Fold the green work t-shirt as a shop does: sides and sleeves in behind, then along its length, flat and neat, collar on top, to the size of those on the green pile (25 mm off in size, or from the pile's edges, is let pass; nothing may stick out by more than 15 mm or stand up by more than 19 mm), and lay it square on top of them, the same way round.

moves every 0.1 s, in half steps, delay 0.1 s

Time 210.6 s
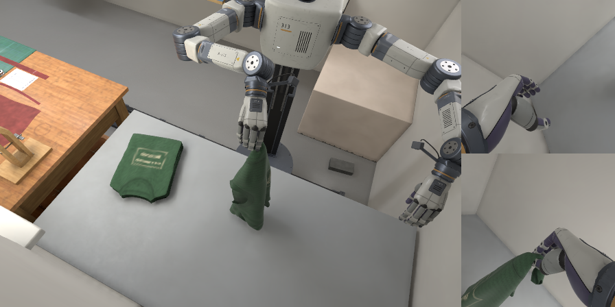C557 R524674369497594465492465407001t514536625i521552626m503552626r487548622l472549609e468659466 L649709336490599486557517581064t515493624i521414625m504413626r488413622l472411609e689665440

R453558523504500498500
R451560523504500498500e461528535
R453560523506500500500e463524535
R453560523506500500500e465522537
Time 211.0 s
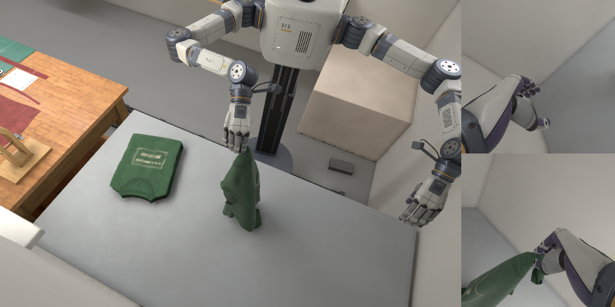C557 R514686374498595468491467406001t514535625i521552626m503552626r487548622l472549609e460665473 L649709336490599486557517581064t515493624i521414625m504413626r488413622l472411609e689665440

R453562523
R451560521504500500500
R451562521506500500500
R451560521
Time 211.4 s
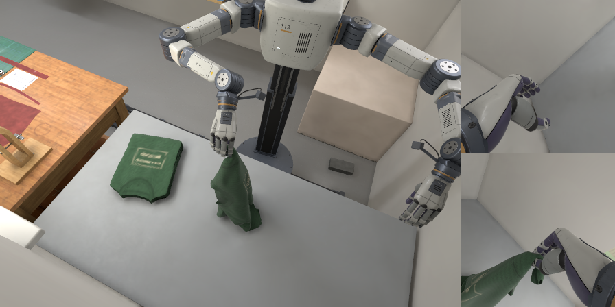C557 R504698379497596471491471405001t514535625i521551626m503552626r487547622l472549609e453671481 L649709336490599486557517581064t515493624i521414625m504413626r488413622l472411609e689665440

R453560523504500500500
R453560523504500500500
R453560523504500500500e479516539
R453558521504500500500e481512537
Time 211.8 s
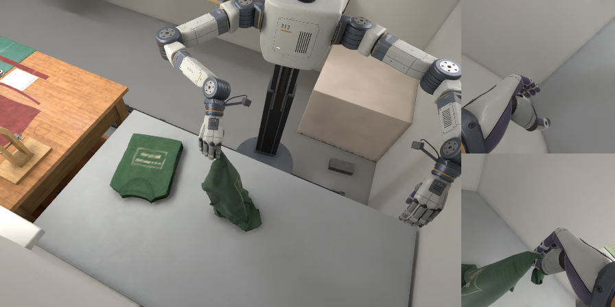C557 R494711384498596473491473404001t514535625i521551626m503552626r487547622l472549609e449676489 L649709336490599486557517581064t515493624i521414625m504413626r488413622l472411609e689665440

R453556521504500500500
R455556521504500498500
R455552519504500500500
R455554519504500500500
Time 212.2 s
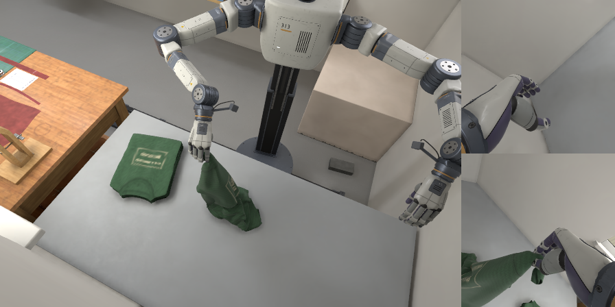C557 R485722388498597476491476403001t514535625i521551626m503552626r487547622l472549609e446679496 L649709336490599486557517581064t515493624i521414625m504413626r488413622l472411609e689665440

R457552519504500500500
R459548519504500500500
R461546519504500500500
R463544519
